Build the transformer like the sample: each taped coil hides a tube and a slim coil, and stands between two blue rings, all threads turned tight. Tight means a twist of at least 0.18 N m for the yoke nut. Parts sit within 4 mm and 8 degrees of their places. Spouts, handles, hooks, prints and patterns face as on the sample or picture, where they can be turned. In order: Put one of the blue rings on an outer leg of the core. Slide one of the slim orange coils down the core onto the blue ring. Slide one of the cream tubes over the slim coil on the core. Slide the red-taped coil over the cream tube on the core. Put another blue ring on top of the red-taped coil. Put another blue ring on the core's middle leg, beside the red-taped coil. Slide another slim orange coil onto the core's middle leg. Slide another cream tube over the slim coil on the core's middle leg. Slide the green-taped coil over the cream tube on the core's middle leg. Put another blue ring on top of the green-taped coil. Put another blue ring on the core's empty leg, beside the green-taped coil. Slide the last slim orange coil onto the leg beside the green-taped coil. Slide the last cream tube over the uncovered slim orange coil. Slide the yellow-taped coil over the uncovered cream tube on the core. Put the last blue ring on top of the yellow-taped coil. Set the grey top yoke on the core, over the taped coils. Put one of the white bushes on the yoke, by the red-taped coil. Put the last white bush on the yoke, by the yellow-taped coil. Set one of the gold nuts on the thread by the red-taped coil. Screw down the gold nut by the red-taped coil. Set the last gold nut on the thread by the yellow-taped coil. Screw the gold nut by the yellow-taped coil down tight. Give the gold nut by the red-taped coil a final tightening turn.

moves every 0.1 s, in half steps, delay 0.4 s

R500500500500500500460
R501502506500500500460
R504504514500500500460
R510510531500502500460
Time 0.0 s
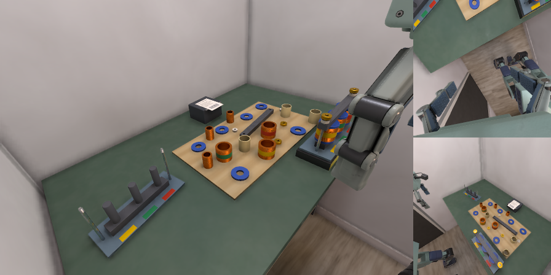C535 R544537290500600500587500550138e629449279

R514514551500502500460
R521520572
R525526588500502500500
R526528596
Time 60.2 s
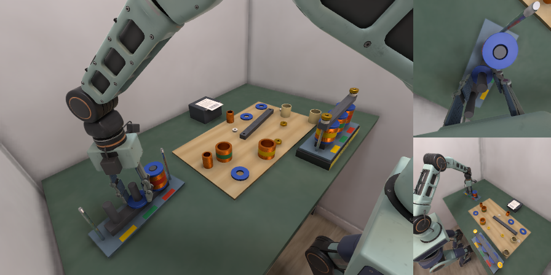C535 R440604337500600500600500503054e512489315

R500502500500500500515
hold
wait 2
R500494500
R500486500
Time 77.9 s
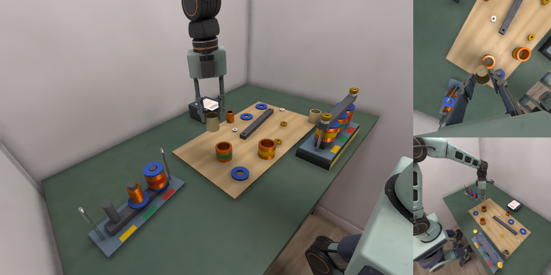C535 R493570379501600500600499504041e550461326

R417492432
R417490432
R415492432
R415496432
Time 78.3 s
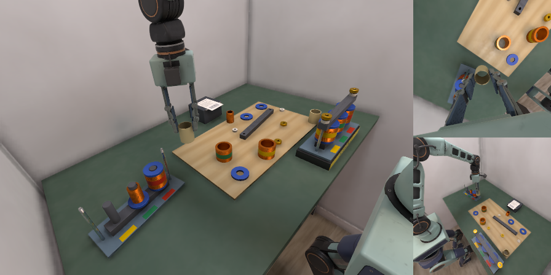C535 R474568364501600500600499504041e542463321

R419506433
R426520439
R444540456
R467552474
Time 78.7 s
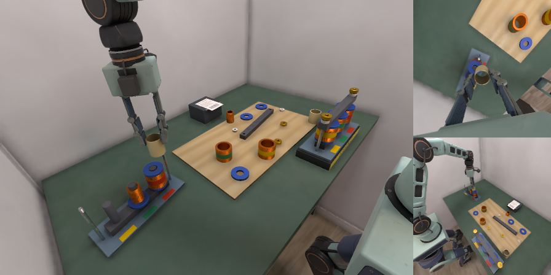C535 R455566349501600500600499504041e533468317

R487544490
R496528499
R500512500
hold
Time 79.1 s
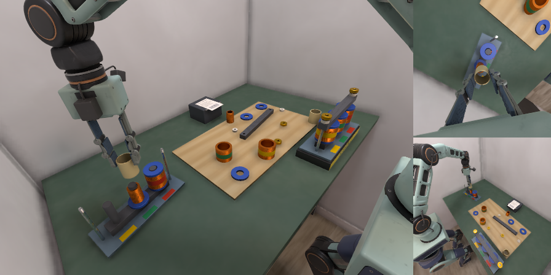C535 R441573337501600500600499504041e522476314

hold
hold
hold
R500506500
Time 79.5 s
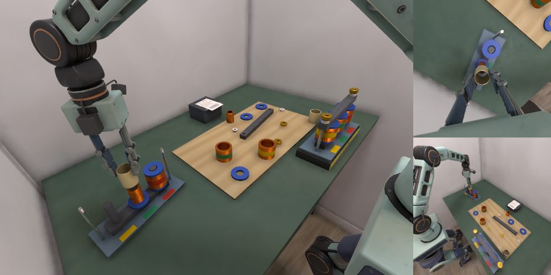C535 R440578336500600500600500504041e519479314

R500514500
R500520500
R500520500
R500520500
R500522500
R500530500
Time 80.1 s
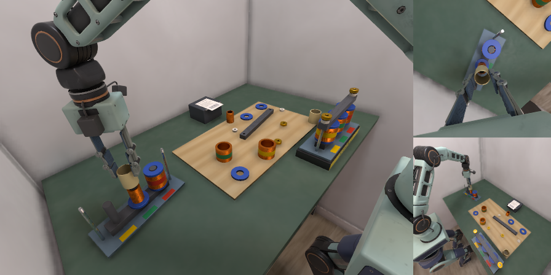C535 R440579336500600500600500504041e519479314

R500538500
R500540502
R500540502
R500528500
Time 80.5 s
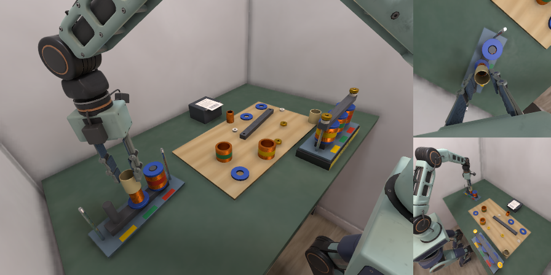C535 R440584336500600500600500504041e518481314

R500518500
hold
R500502500
hold
